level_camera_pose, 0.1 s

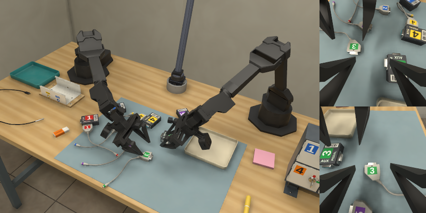R -28 772 727, 63 74 -22, -33 0 -94, 66. L 55 761 758, -55 81 21, 35 0 94, 64. Camera 828, 3 62 78, 100 -4 0
R493693432563574478467500406066 L514690440445581521535500594064

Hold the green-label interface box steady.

R494694431563574478467500406066 L521689446447583520536501593066
